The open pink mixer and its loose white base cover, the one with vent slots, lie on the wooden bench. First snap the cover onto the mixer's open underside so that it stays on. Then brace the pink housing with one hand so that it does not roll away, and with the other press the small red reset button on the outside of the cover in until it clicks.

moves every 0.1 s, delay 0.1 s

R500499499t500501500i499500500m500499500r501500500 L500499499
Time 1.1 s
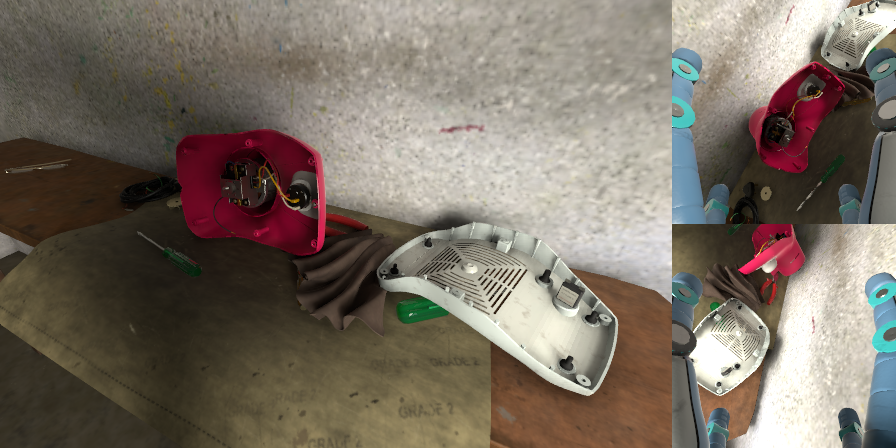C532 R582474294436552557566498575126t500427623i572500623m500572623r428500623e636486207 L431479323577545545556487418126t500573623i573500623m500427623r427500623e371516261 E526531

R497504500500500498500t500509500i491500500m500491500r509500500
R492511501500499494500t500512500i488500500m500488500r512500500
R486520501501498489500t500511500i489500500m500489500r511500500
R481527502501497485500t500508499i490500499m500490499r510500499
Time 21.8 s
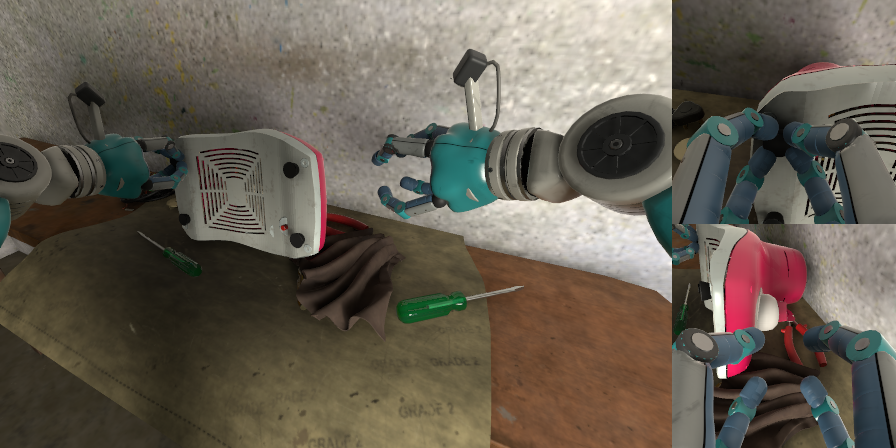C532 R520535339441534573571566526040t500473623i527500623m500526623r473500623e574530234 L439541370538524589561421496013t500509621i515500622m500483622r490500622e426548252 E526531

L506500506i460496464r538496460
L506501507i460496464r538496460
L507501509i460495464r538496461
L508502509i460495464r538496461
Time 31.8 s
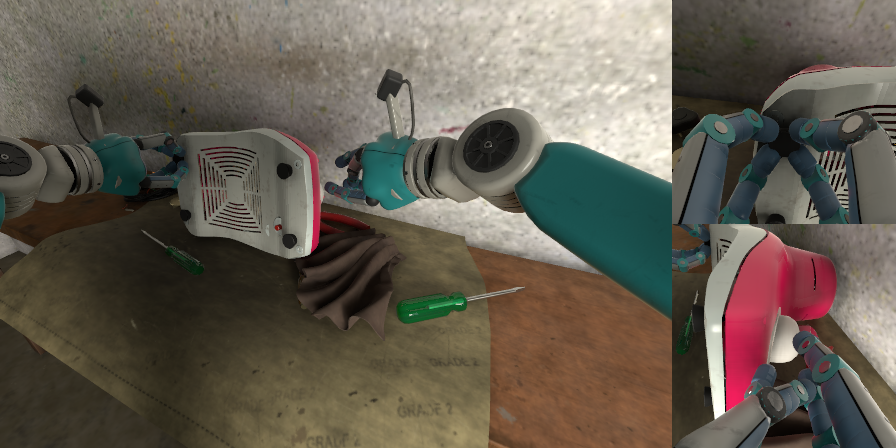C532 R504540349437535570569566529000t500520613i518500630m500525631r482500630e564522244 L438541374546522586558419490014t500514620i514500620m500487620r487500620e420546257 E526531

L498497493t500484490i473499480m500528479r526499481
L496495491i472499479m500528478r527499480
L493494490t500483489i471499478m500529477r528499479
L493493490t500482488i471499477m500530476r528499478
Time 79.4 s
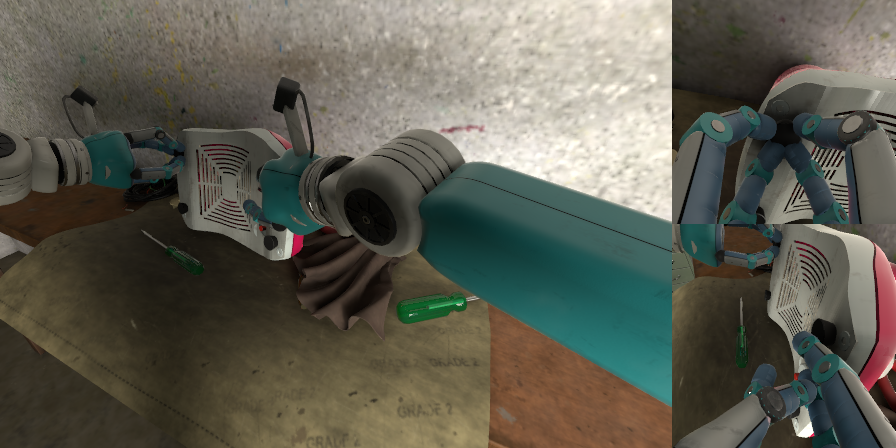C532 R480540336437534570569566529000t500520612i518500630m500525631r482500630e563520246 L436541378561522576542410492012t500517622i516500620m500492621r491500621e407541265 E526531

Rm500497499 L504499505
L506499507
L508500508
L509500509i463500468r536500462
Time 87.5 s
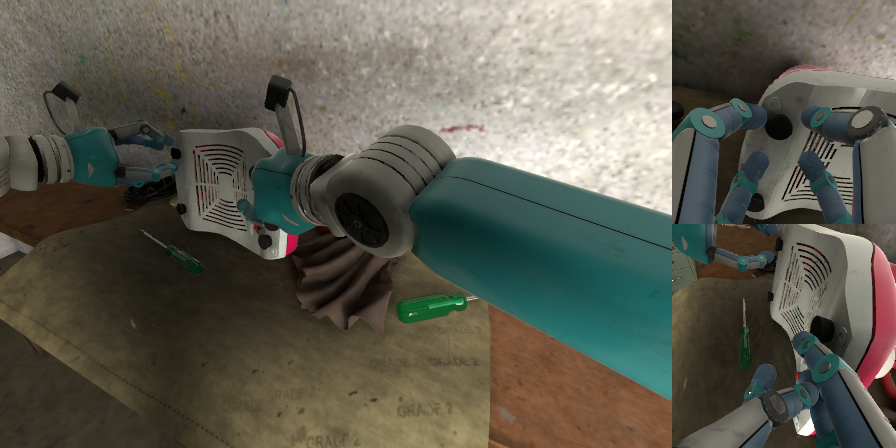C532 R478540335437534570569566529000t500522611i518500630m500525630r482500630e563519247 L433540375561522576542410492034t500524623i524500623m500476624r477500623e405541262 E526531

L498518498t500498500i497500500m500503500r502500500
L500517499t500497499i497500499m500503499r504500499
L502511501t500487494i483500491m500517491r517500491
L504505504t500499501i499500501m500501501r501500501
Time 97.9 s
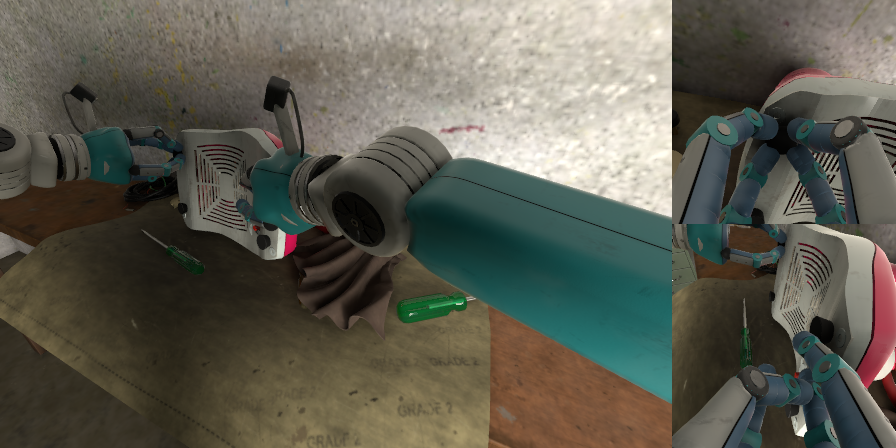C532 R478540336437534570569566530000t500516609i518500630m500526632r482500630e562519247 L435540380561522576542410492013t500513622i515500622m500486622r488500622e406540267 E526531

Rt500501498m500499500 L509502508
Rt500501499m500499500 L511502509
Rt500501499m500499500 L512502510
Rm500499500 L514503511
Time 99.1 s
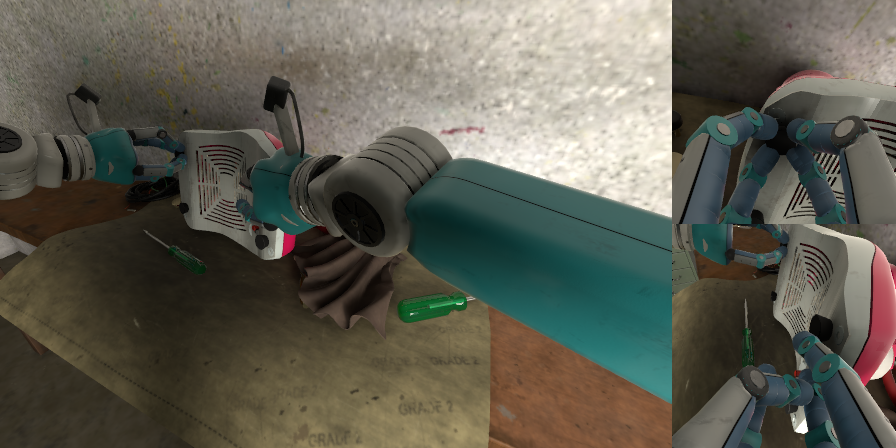C531 R479543339437534569569566530000t500516608i518500630m500526632r482500630e564522252 L436544384560522577543410492013t500512622i515500622m500486622r489500622e409544271 E526531

R504498494499500500500m500497500e502509491 L515504510
R509497488m500498500e507514487 L514503508
R516495485e516514485 L511502506
R523496490m500499500 L509501504
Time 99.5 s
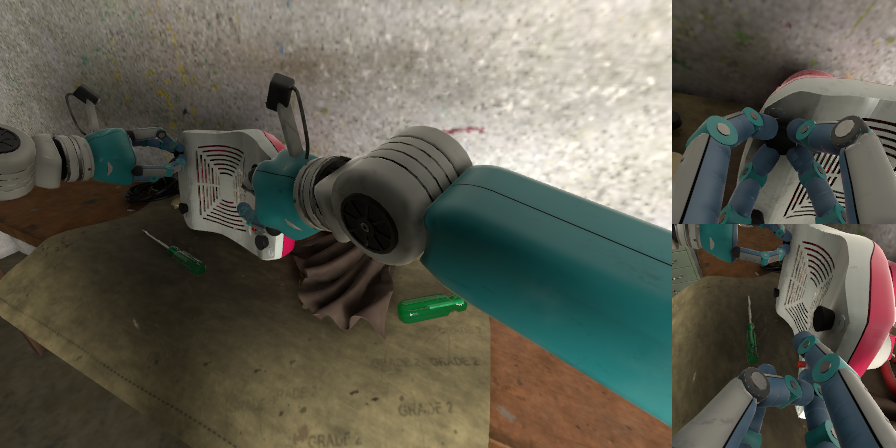C531 R481542334437535569569566530000t500517609i518500630m500526632r482500630e566526248 L436544384560522577543410492013t500512622i515500622m500486622r489500622e409544271 E526531

R526498503 L507501501
R525500513499500501500 L505501500
R523501519 L502501498
R520502521 L501500497
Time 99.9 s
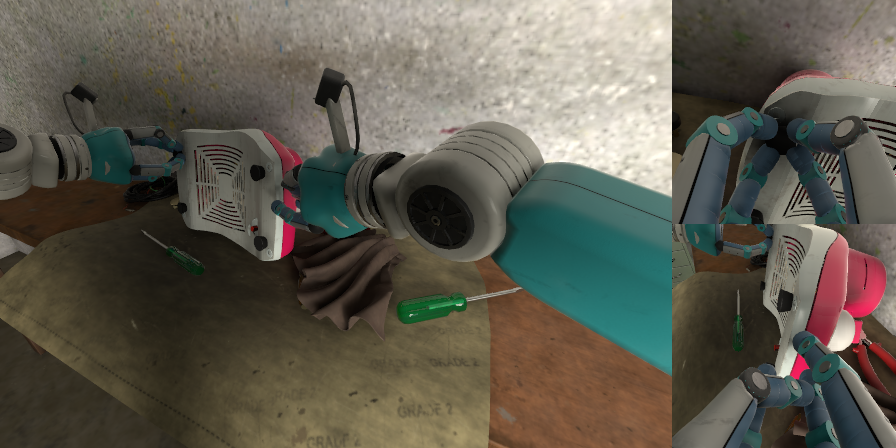C532 R491538332437535570569567529000t500517608i518500630m500526632r482500630e573523242 L435541380561522576543410492012t500512622i515500622m500486622r489500622e406540267 E526531

R518503522 L500500496
R516503520e509478516 L500500495
R512501515t500501498 L499500495500501499500
R508500509t500501499 L499501495
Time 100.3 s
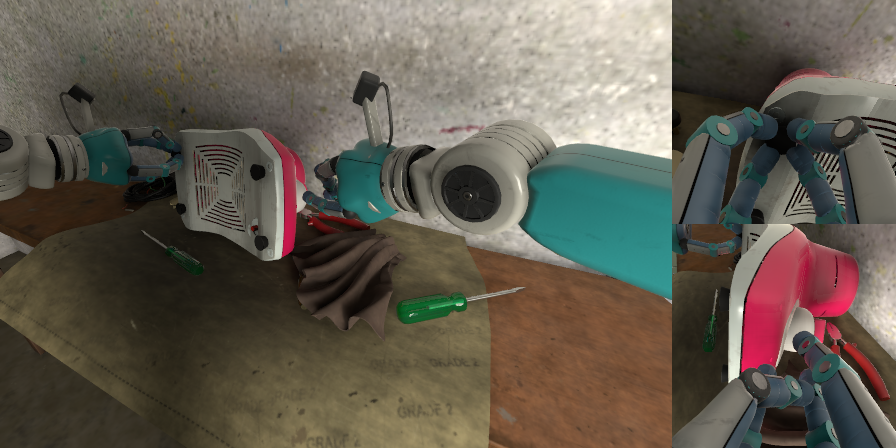C532 R498540342437535570569567529000t500517608i518500630m500526632r482500630e577515248 L435541379561522576542410492012t500512622i515500622m500486622r488500622e406540266 E526531

R503499503t500501498m500498500
Rt500501499 L499500496
hold
hold
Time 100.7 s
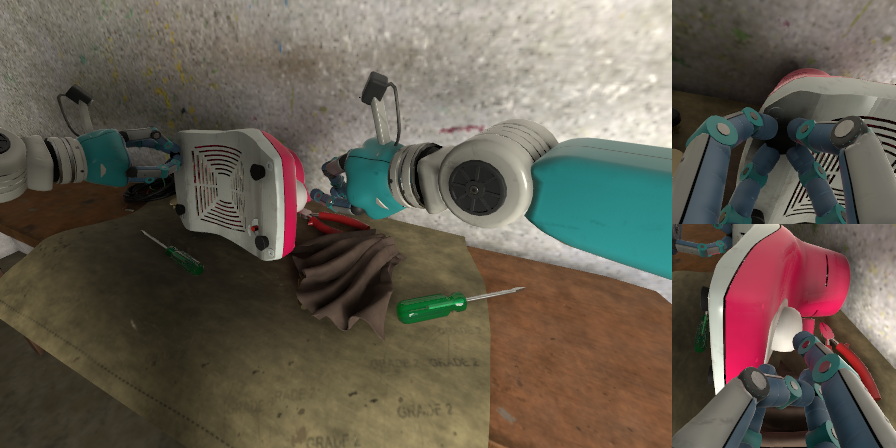C532 R500540343437535569569567529000t500517608i518500630m500526632r482500630e578512250 L434541379561521576542409492012t500512622i515500622m500487622r488500622e406541266 E526531

Rt500502499
Rm500497500
R499498498
hold
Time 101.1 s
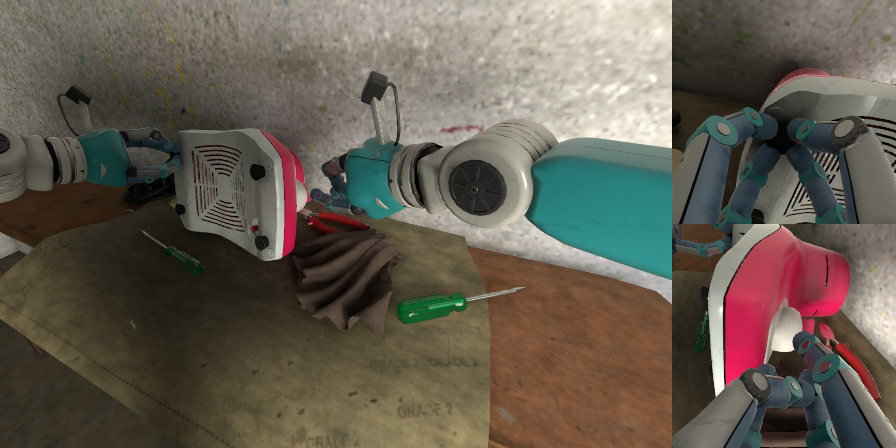C532 R499540343437535569569567529000t500517609i518500630m500526632r482500630e578512250 L434541379561521576542409492012t500512622i515500622m500487622r488500622e406541265 E526531

hold
Rt500501498m500498500
hold
R499498499
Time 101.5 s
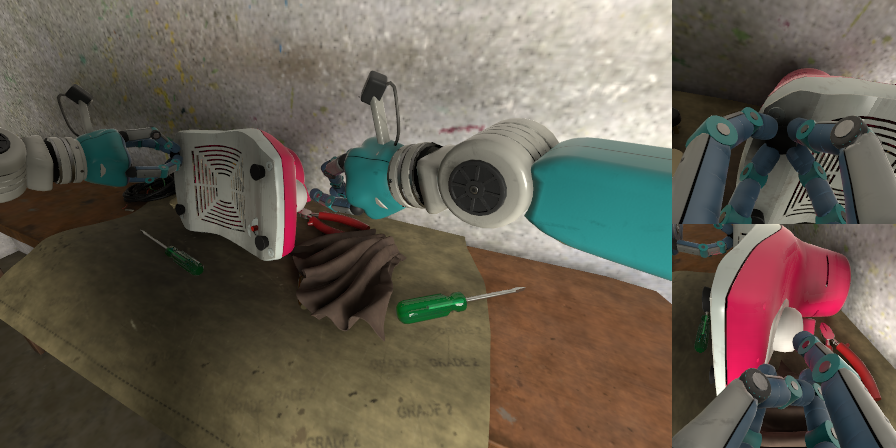C532 R499540343437535569569567529000t500517608i518500630m500526632r482500630e578512250 L434541379561521576542409492012t500512622i515500622m500487622r488500622e406541265 E526531

R496498500501500499500
R494498502
R494498504
R495498506
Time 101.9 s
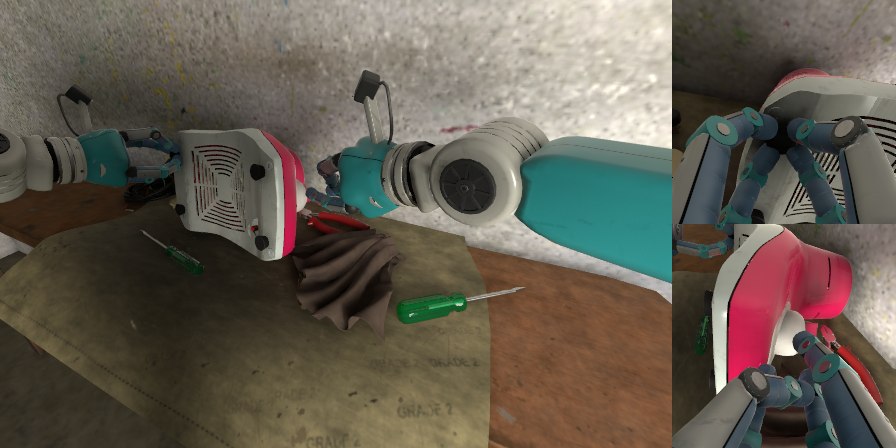C532 R498540344437535570569566529000t500517608i518500630m500526632r482500630e576512251 L434541379561521576542409492012t500512622i515500622m500487622r488500622e406541265 E526531

R496499505
R496499503 Lt500469475
R497499502
R498499501
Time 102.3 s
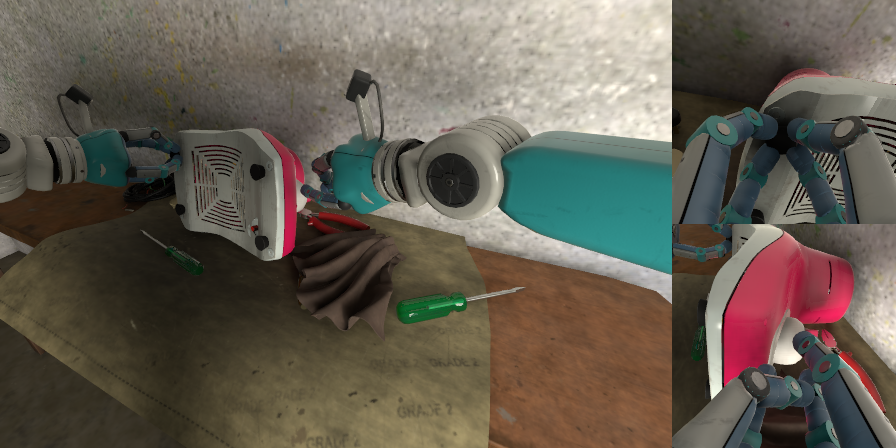C532 R496540346437535570569566529000t500517608i518500630m500526632r482500630e574510253 L434541379561521576542409492012t500512622i515500622m500487622r488500622e406541265 E526531

R498498500
R498498500t500502499
hold
R499499500
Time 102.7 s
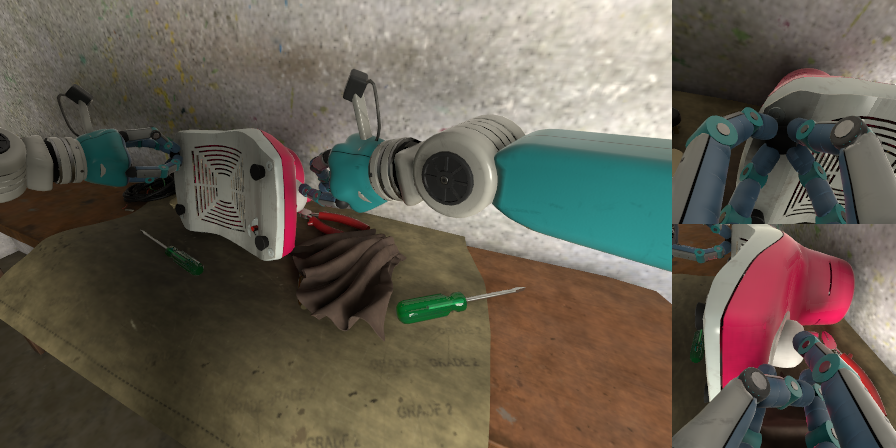C532 R495540347437535570569566529000t500517608i518500630m500526632r482500630e573509253 L434541379561521576542409492012t500512622i515500622m500487622r488500622e406541265 E526531

hold
hold
hold
R498498499 Lt500473480i464500471m500537470r533500471
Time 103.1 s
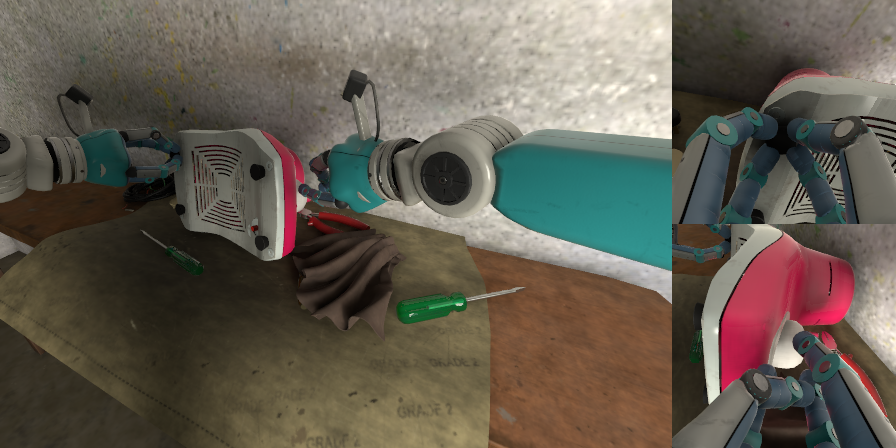C532 R495540347437535570569566529000t500518608i518500630m500527632r482500630e572509253 L434541379561521576542409492012t500512622i515500622m500487622r488500622e406541265 E526531

L498500497t500478486i470501480m500530479r527501480
R498499500 Lt500482489i475501484m500526483r523501484
R498499500 Lt500484491i478501487m500523486r520501487
Lt500485492i481501490m500520489r518501489
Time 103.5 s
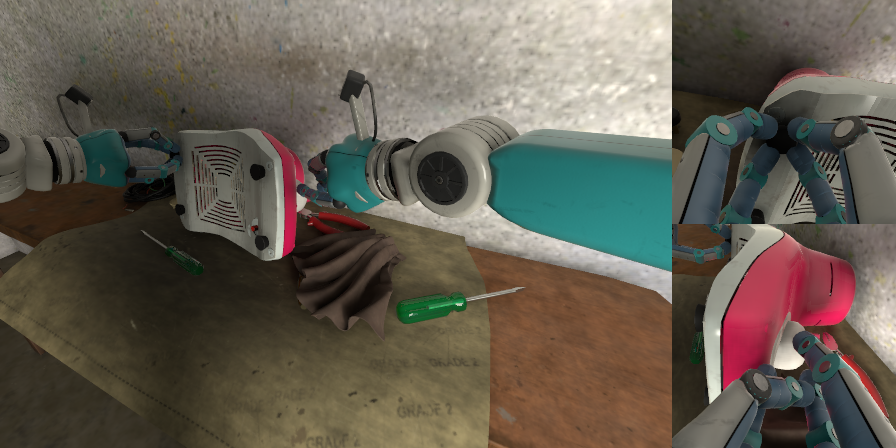C532 R495540347437535570569566529000t500518608i518500630m500527632r482500630e572508254 L434541379562521576542409492013t500513622i515500622m500486622r488500622e406541266 E526531

R499498499 Lt500486493i482501491m500518490r516501490
Lt500487493i484501491m500517491r515501491
Lt500488494i484501492m500516492r514501492
Li485501493r513501493
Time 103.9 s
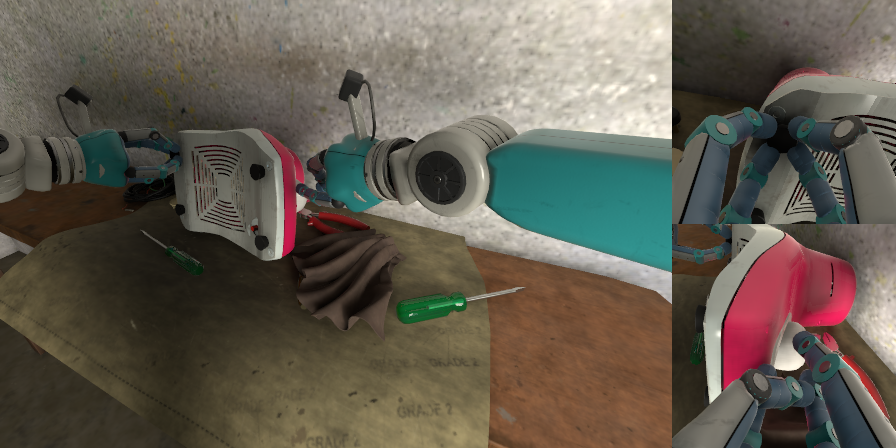C532 R494540347437535570569566529000t500518608i518500630m500527632r483500630e571508254 L434541379562521576541409492014t500514623i516500623m500486623r487500622e406541266 E526531

Li486501493m500515493r513501493
R499499500 Lt500490495i488501494m500513494r511501494
L499499497t500491496i490501496m500510496r508501496
Rr500500501 Lt500493497i492501497m500508497r506501497
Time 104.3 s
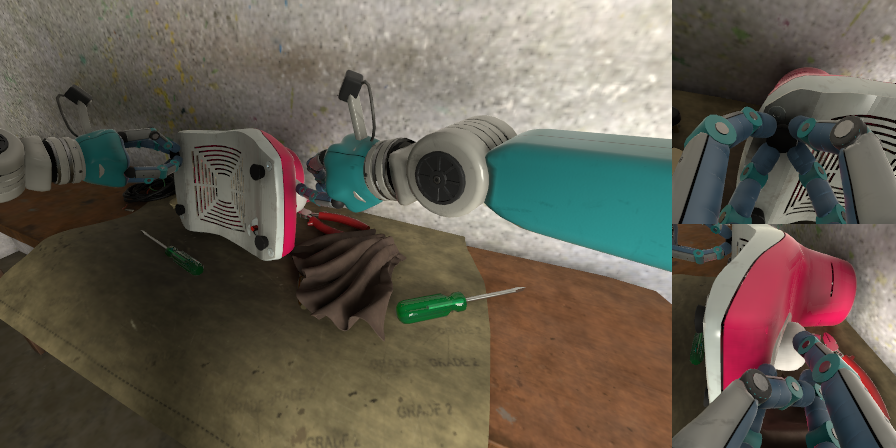C532 R494540347437535570569566529000t500518608i518500630m500527632r483500630e571508254 L434541379562521576542409492015t500514623i516500623m500486623r487500623e406540266 E526531

R499498499 L498499497i494501498m500506498r504501498
Rt500501499 L498499496t500494497i495501498m500505498r503501498
Rt500501498r498500500 Lt500495497i495501498m500504498r503501498
L498499496t500495498i496501499r502501499
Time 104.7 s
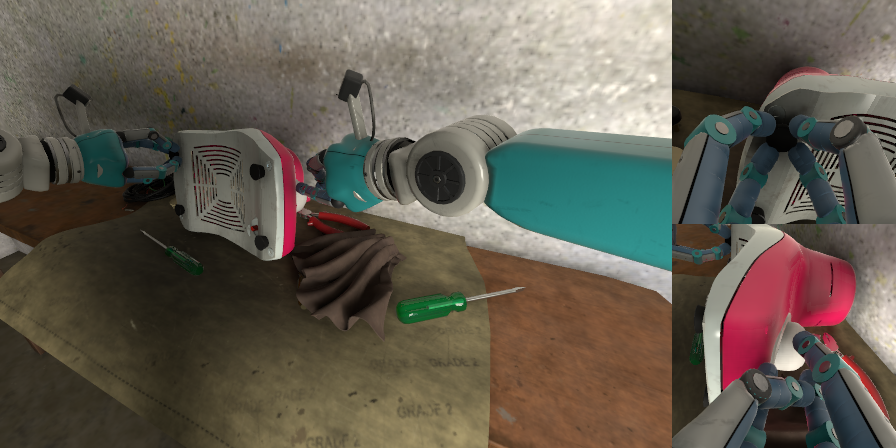C532 R494540347437535570569566529000t500518608i518500630m500527632r484500631e571508254 L434541378562522575542409492016t500514624i517500623m500485624r486500623e405540265 E526531

Rt500501499 Li496501498r502501499
Rt500501499 Lt500496498i496501498m500504498r502501499
Li496501498r502501499
Rr498500501 Li496501498r502501499
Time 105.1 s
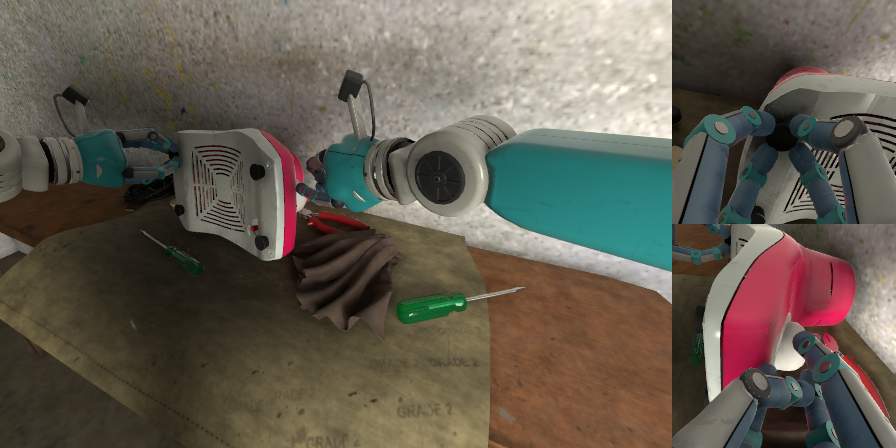C532 R494540347437535570569566529000t500518608i518500630m500527632r483500630e571508254 L434541378562522575542409492017t500515624i518500624m500485624r486500623e405540265 E526531

L499498499t500496498i496501498r502501499
Rr497500501 Li496501498r502501499
Rm500497500 Li496501498r502501499
hold
L500498499
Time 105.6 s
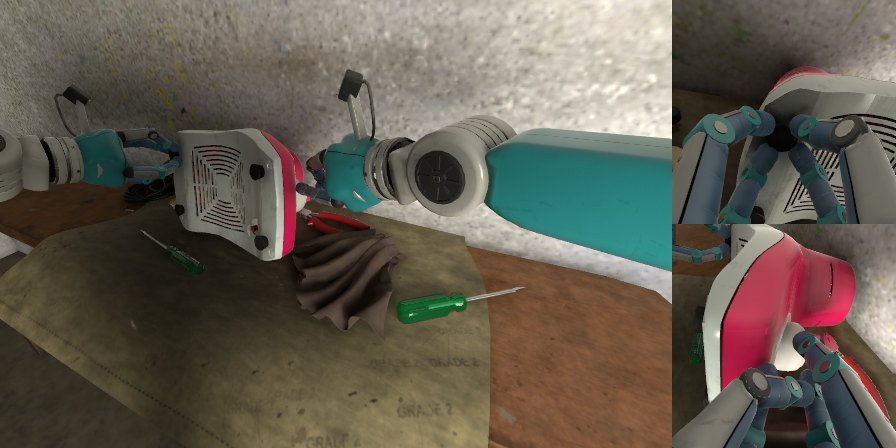C532 R494540347437535570569566529000t500517608i518500630m500526632r483500631e571508254 L434541378562522575542409492017t500515624i518500623m500485624r486500623e405540265 E526531

Rr496500501
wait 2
Rr494500501 Li496501499r501501500
Rr495500501 L499499499t500498500i498500500m500502500
Lt500501500i501500500m500499500r499500500
Rr497500500 Lt500502500i502500500m500498500r498500500
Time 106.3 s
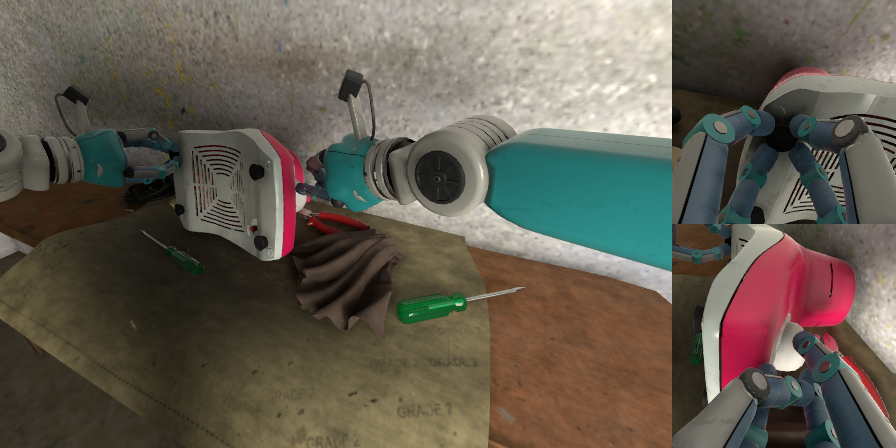C532 R494540347437535570569566529000t500517608i518500630m500526632r482500631e571508254 L434541378562522575542409492017t500515624i518500624m500484624r486500623e405540265 E526531

Rm500498500r496500500 Lt500503499i503500499m500497499r497500499
Rt500501499r494500500 Lt500503500i503500500m500497500r497500500
Rr496500500 Lt500503500i502500500m500497500r497500500
Rr498500500 Li499500500
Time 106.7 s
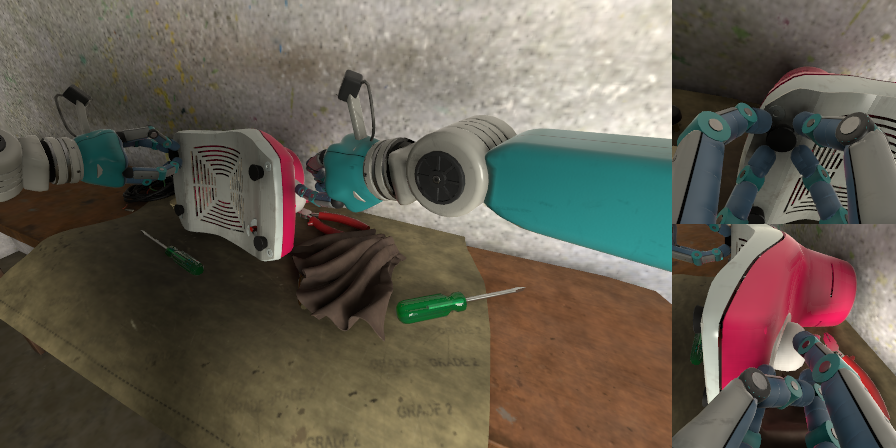C532 R494540347437535570569566529000t500517608i518500630m500526632r481500630e571508254 L434541378562522575542409492023t500518624i521500623m500482623r483500623e405540265 E526531

Rr498500500 Lm500499500
Rr500500499 Lt500503500i501500500m500497500r496500501
Rr499500500
Lr497500500
Rr498500501
Rr499500501
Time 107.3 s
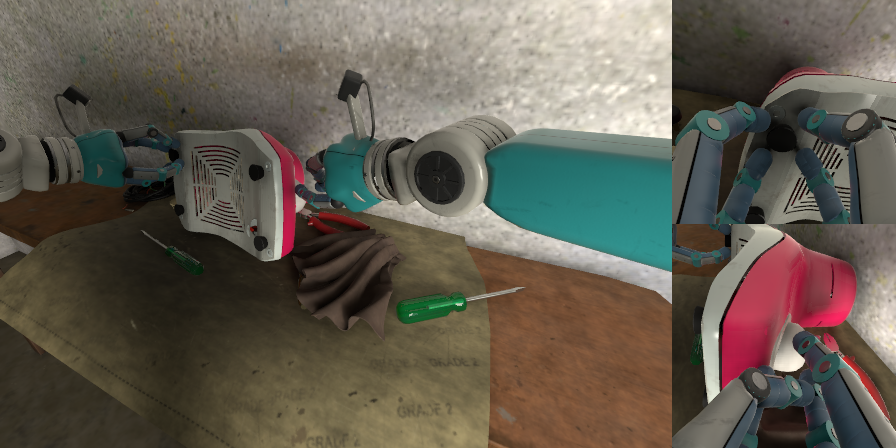C532 R494540347437535570569566529000t500517608i518500630m500526632r481500630e571508254 L434541378562522575542409492030t500522624i522500623m500478623r479500623e405540265 E526531

hold
Rr501500501
Rr500500501
hold
Rr498500500 L500499500500502500500
Rr500500499 L501500502499506499500t500498500i498500500m500501500
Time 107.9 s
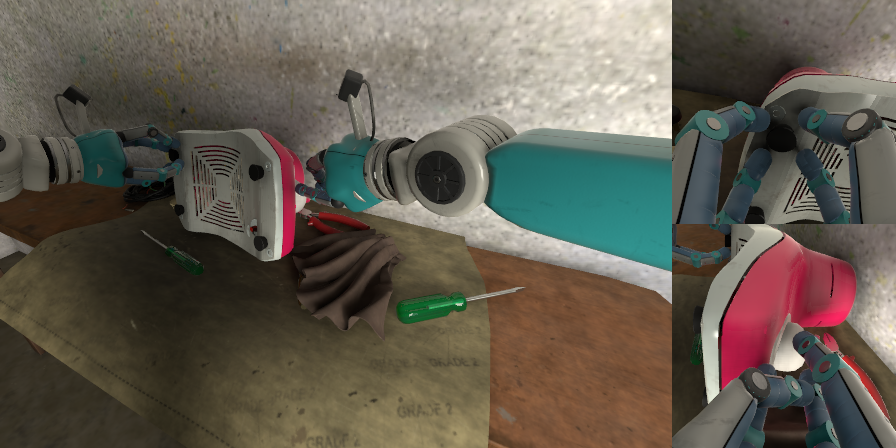C532 R494540347437535570569566529000t500517608i518500630m500526632r482500631e571508254 L434541378562522575542409492031t500522624i522500623m500478623r479500623e405540265 E526531

Rt500501498r500500499 L500500502499505499500t500494500i494500500m500505500r504500501
Rt500501499r499500500 Lm500505500r504500500
Rr501500500 L501500500500501500500t500494500i495500500m500505500r505500500
L502500500t500494500i500500499m500506500r506500500
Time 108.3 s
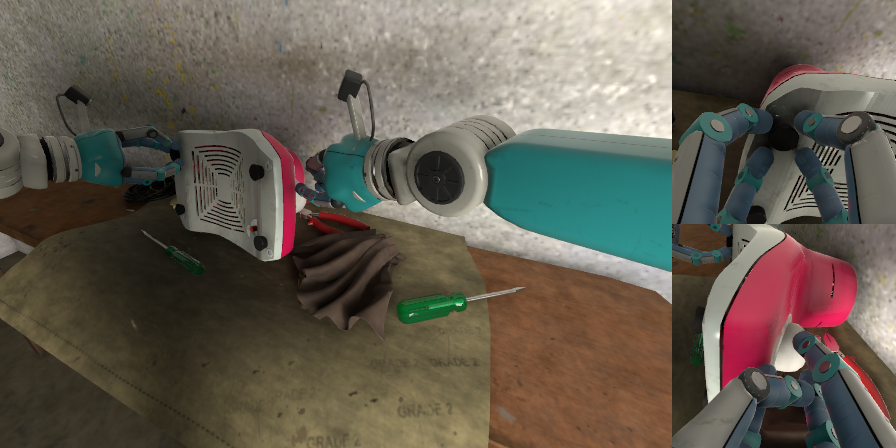C532 R494540347437535570569566529000t500517608i518500630m500526632r483500630e571508254 L434541379566522572540409490023t500518624i519500624m500481623r480500624e404539268 E526531

Rr501500500 Lt500499499m500505500r505500500
Rt500502498r499500500 Lm500506500r505500500
Lm500501500r506500500
Lt500488495i488500495m500511494r512500494
Rt500501499r499500501 Lt500475486i471500483m500527481r528500480
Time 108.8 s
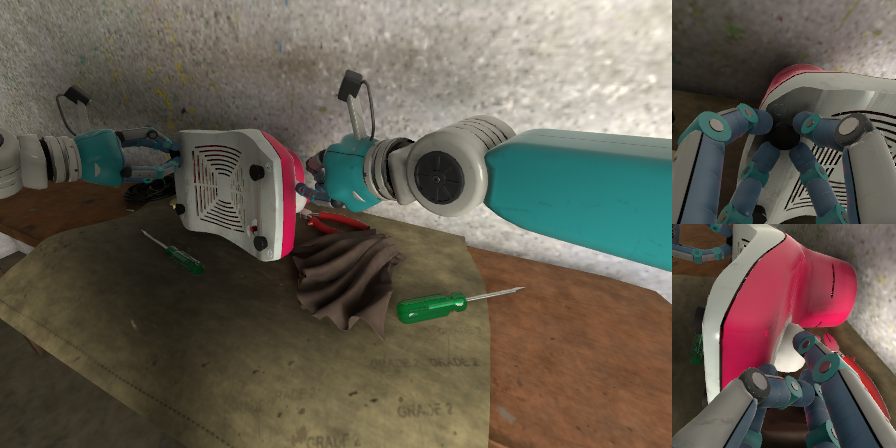C532 R494540347437535570569566529000t500518608i518500630m500526632r483500630e571508254 L434541379567522571540409490018t500518624i520500623m500487624r486500624e404539268 E526531

Lt500466475i461500467m500538464r538500462
Lt500466473i461500465m500539461r538500460
Rt500502499m500497500 Lt500467474m500538462r538500461
Rr503500499 Lm500538463r537500463
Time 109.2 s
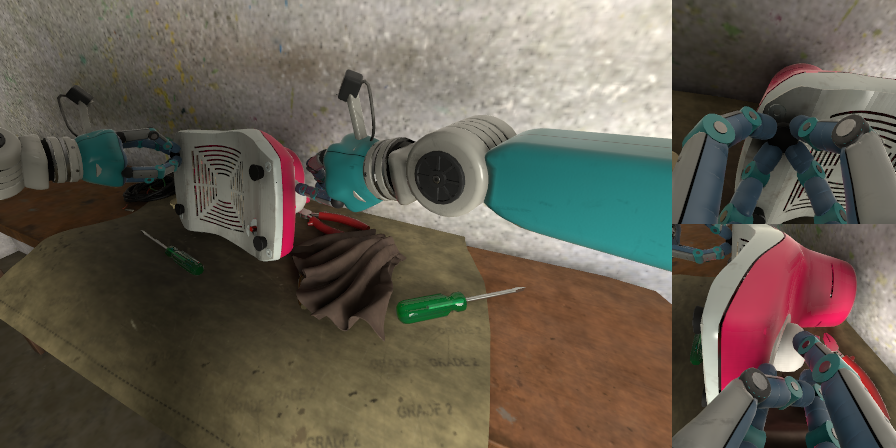C532 R494540347437535570569566529000t500518608i518500630m500526632r483500631e571508254 L434541379567521571540409490012t500515623i516500621m500489622r489500622e404539268 E526531

Rr503500499
Rt500501498r498500500
Rr497500500
hold
hold
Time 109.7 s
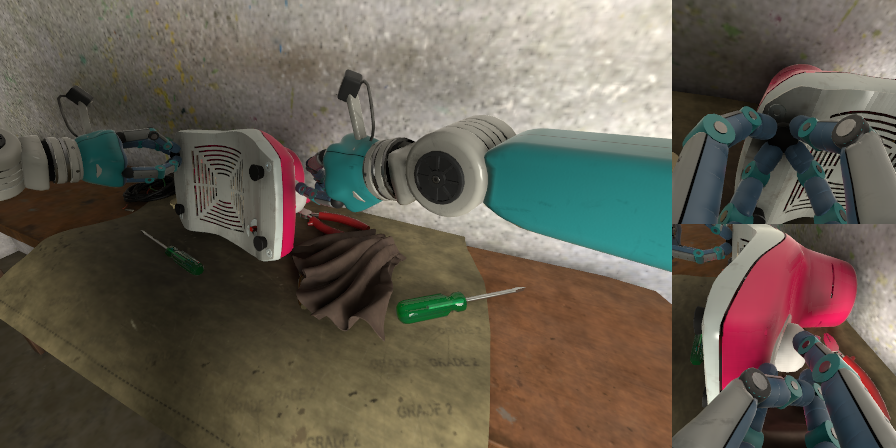C532 R494540347437535570569566529000t500517608i518500630m500526632r484500630e571508254 L434541379567521571540409489012t500515623i516500621m500489622r490500622e405539268 E526531

Rt500501499m500498500 L498497499
L497496497
L496494495
L494494494
L492495493i461501465m501537465r536501463
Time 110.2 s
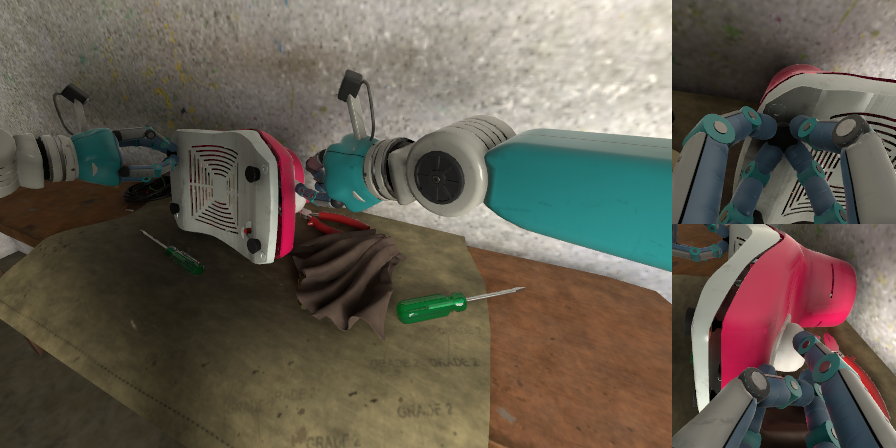C532 R494540347437535570569566529000t500517608i518500630m500526632r483500630e571508254 L433540378567522571540409490012t500515623i516500621m500489621r490500622e404539267 E526531

L493495492
L494495493499500499500
L495496494i461501465m501537465r536501464
Li461501465m501537465r536501464
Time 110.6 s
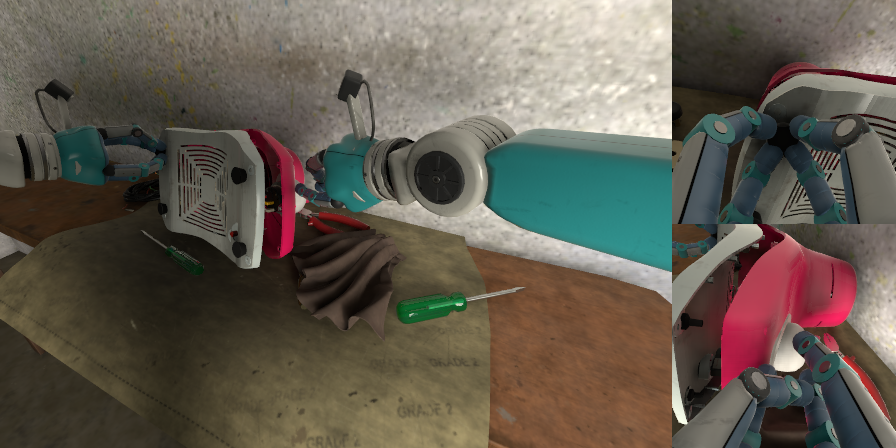C532 R494540347437535570569566529000t500517608i518500630m500526632r482500630e571508254 L430539375567522571541409490012t500515623i516500621m500489621r490500622e401539264 E526531

L499498498500500499500i461501464m501537465r536501463
Rt500502498 Li461501464m501537465r536501463
Rt500501499 Li461501464m501537465r536502463
Rt500502498 L500499500i461501464m501537465r536502463
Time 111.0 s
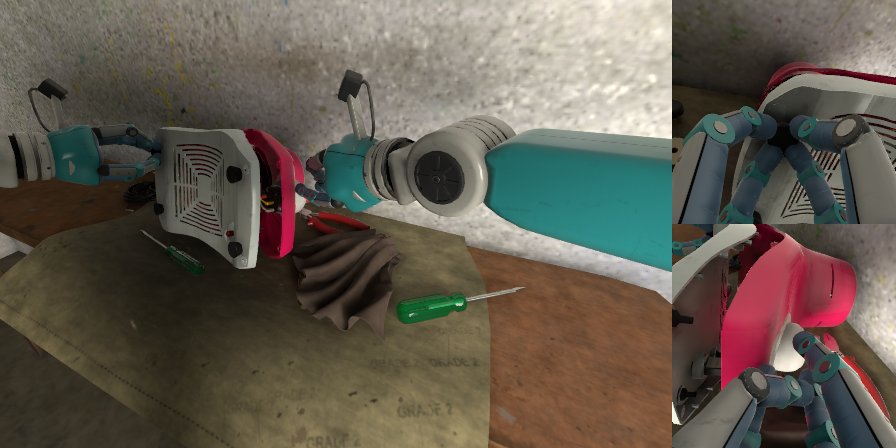C532 R494540347437535570569566529000t500517608i518500630m500526632r482500630e571508254 L429539374567522571540409490012t500515623i516500621m500489621r490500622e401539264 E526531

Rt500501499 L502501502500499497500i461501464m501537465r536502463
Rt500502499 L505502503499497495500i461502464m501537466r536502464
Rt500501499 L506502505i461502464m502537466r536502464
L507501506i461502464m502537466r536502464
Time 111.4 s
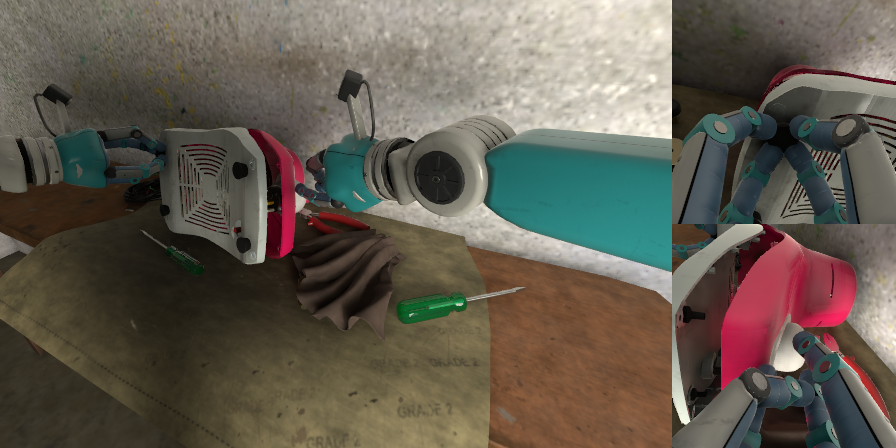C532 R494540347437535570569566529000t500518608i518500630m500526632r482500630e571508254 L431540375566520573537408492012t500515623i516500621m500489621r490500622e403540264 E526531

Rt500501498 L506501506500500499500i461502464m502537466r536502464
L505500505i461502464m502536466r536502464
Rt500501499 Li461502464m502536466r536502464
Rt500502499 L501499500i461502463m502536466r536502464
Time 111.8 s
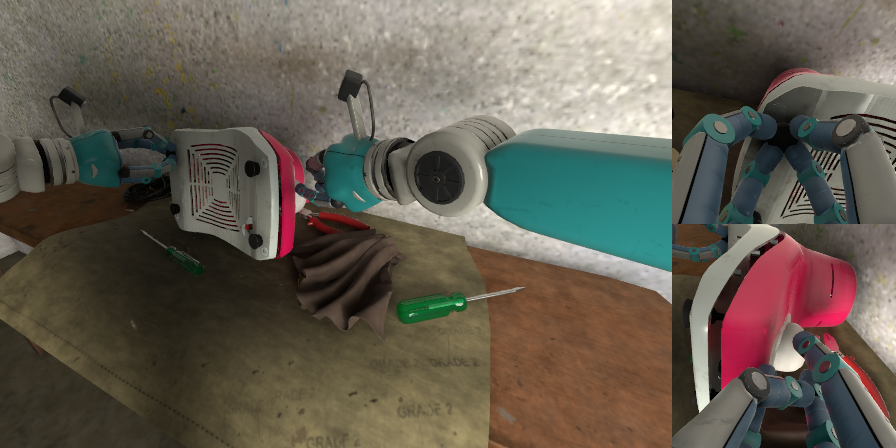C532 R494540347437535570569566529000t500517608i518500630m500526632r482500630e571508254 L433540378566519573537407491012t500515623i516500621m500489621r490500622e405540266 E526531

L500499500i461502463m502536466r536502464
Li461502463m502536466r536502464
Lt501467474i461502463m502536466r536502464
Lt501467474i461502463m502536467r536502464
Lt501467474i461502463m502536467r536502464
L500499499501500499500t501467474i461502463m502536467r536502464
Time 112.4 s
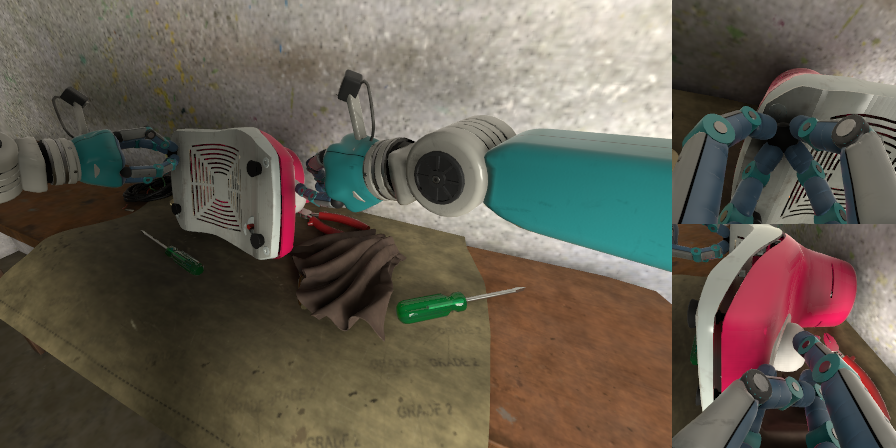C532 R494540347437535570569566529000t500518608i518500630m500527632r482500630e571508254 L433541378566519573537407491012t500515623i516500621m500489621r490500622e405540267 E526531

Rt500501499 Li461502463m502536468r536502465
L501499500i461502463m502536468r536502465
Li461502463m502536468r536502465
L501499500i461502463m502536468r536503465
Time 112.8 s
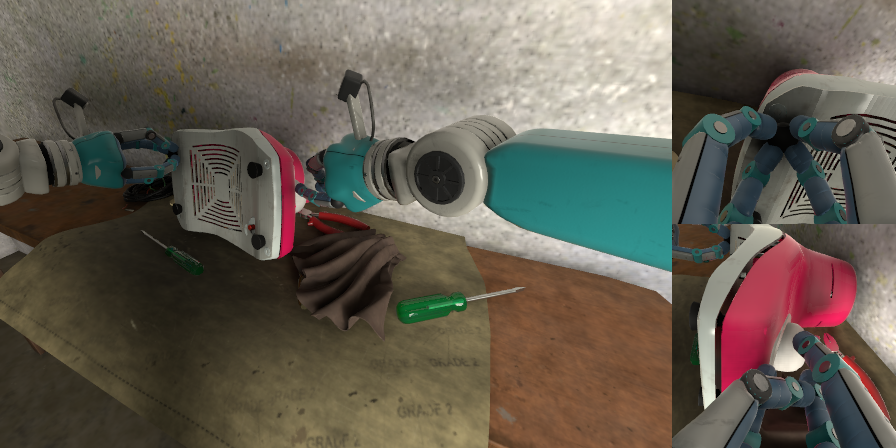C532 R494540347437535570569566529000t500518608i518500630m500527632r482500630e571508254 L434541378566518573536407490012t500515623i516500621m500489621r490500622e406540267 E526531

L501499501i461502463m502536468r536503465
L502499501t501467474i461502462m502536468r536503465
Lt501467474i461502462m502536468r536503465
L501498500t501468474i461502462m502536468r536503465
Lt501468474i461502462m502536468r536503465
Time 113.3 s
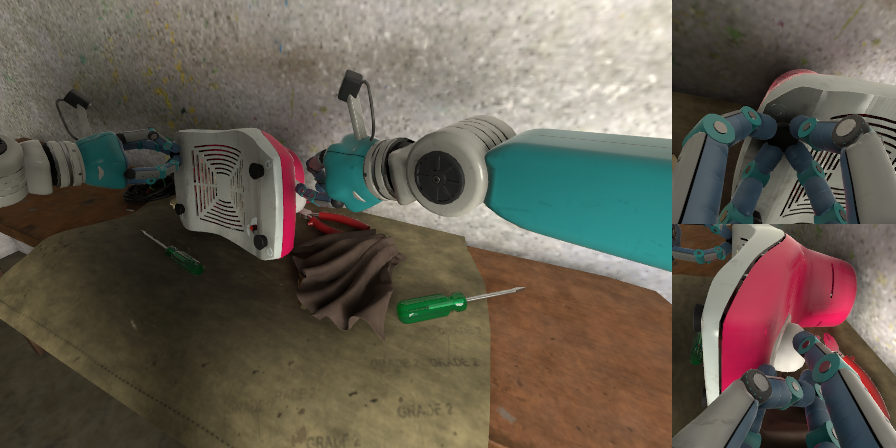C532 R494540347437535570569566529000t500518608i518500630m500527632r483500630e571508254 L434541379566518573536407490012t500514623i516500621m500489621r490500622e406540267 E526531

Lt501468474i461502462m503536468r536503465
Rt500501498 L501498500500500500500t501468474i461502462m503535468r536503465
Rr500500501 Lt501468475i461502462m503535469r536503465
Lt501468475i461502462m503535469r535503466
Lt501468475i461502462m503535469r535503466
Rt500501499r499500500 L501498501t501468474i461502461m503535469r535503465
Rr498500500 L502499501t501468474i461502461m503535469r535503465
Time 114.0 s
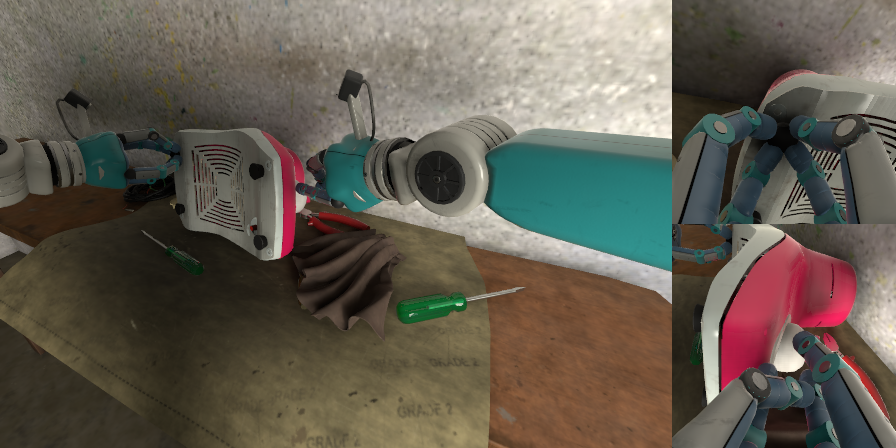C532 R494540347437535570569566529000t500518608i518500630m500527632r483500631e571508254 L434541379566518573536407490012t500514623i516500621m500489621r490500622e406540267 E526531

Rr499500500 L503499502t501468475i461502462m503535470r535503466
Rr496500501 Lt501468475i461503462m503535470r535503466
Rr496500501 L503500503t501468475i461503462m503535470r535503466
L504500503t501468474i461503461m503535470r535503466
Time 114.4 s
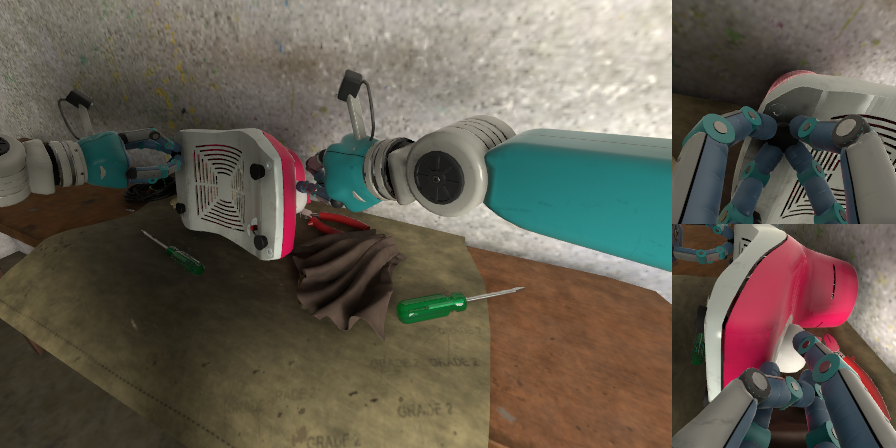C532 R494540347437535570569566529000t500518608i518500630m500527632r485500630e571508254 L435541379566518573537408489012t500514623i516500621m500489621r490500622e407540268 E526531

Rt500502499r498500500 L505500503t501468474i461503461m503535470r535503466
Rr498500500 Lt501468474i460503461m503535470r535503466
Rm500497500 L505501503t501468475i460503461m503534471r535503467
L506501504t501468475i460503461m503534471r535503467
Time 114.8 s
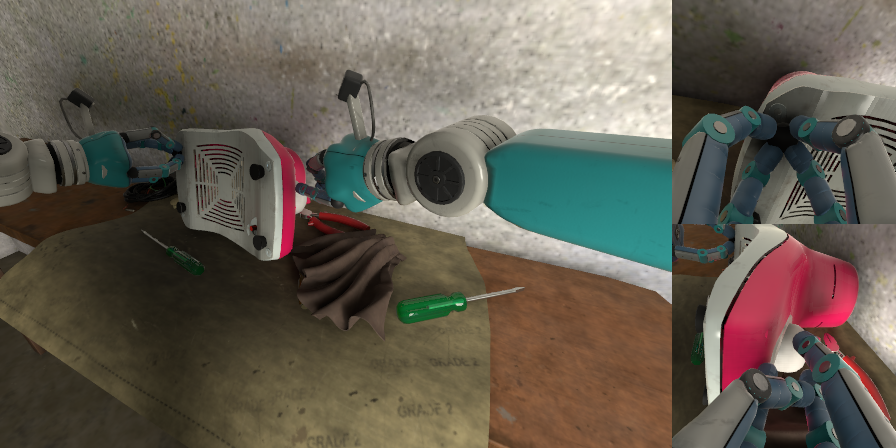C532 R494540347437535570569566529000t500518608i518500630m500527632r483500631e571508254 L435541380566517573537408489012t500514623i516500621m500489621r490500622e407540268 E526531

Lt501468475i460503461m503534471r535503467
Rt500501498 L506502503t501468475i460503461m503534471r535503467
Lt501468474i460503460m503534471r535504467
Lt501468474i460503460m503534471r534504467
Lt501468474i460503460m504534471r534504467
Rt500501499 Lt501468474i460503460m504534472r534504467
